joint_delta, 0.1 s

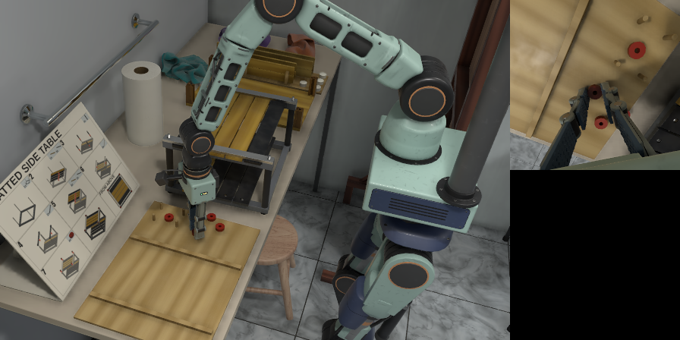R joints -8 57 11 103 -24 22 -4, 483 137 32, 0 0 -100, 65 -76 0, 23. Torso joints 444. Camera 135 1094 1049, 17 -76 -63, -96 -27 7

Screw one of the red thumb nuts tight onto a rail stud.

R500500500500500500500494
